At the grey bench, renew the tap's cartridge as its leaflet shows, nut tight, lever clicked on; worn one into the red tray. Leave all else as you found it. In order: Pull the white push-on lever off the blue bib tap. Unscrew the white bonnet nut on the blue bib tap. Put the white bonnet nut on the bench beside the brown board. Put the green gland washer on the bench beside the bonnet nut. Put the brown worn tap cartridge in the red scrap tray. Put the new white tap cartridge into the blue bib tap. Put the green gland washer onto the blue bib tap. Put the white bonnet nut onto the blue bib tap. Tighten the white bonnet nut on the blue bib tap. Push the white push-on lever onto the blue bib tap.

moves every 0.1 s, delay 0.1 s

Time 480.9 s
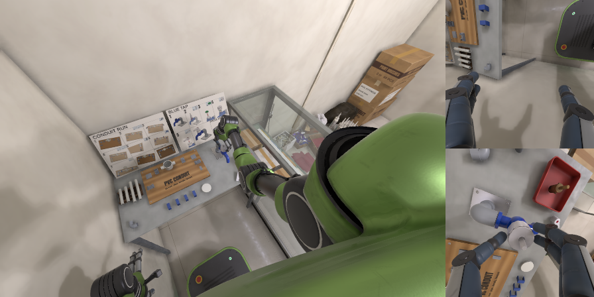C553 R502711411515599492587483454044t500469645i512530646m488530646e530641324 L427698253479590538543543421126t500575645i512426647m488426647e472641170

R500499498500450500500
R500499497500439500500
R500499497500432500500
R500499497500429500500
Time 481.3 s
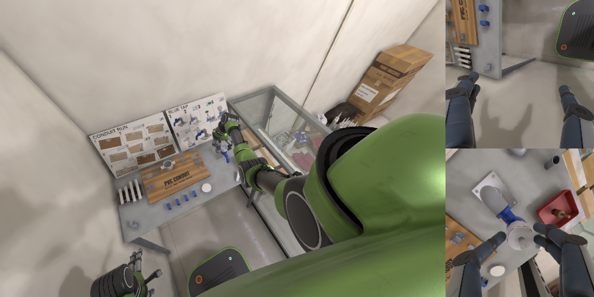C553 R502711411517598503598482513044t500469646i512530646m488530646e529637329 L427698253479590538543543421126t500575645i512426647m488426647e472641170

R500499497499428500500
R501499497499428500500
R501498498499428500500
R501498498499428500500
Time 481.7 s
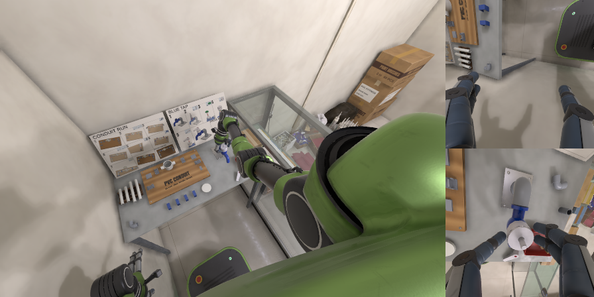C553 R502711410509598515552482583044t500469646i512530646m488530646e527631336 L427698253479590538543543421126t500575645i512426647m488426647e472641170

R501498498499428500500
R501499498499428500500
R502499498500428500500
R501498499500428500500
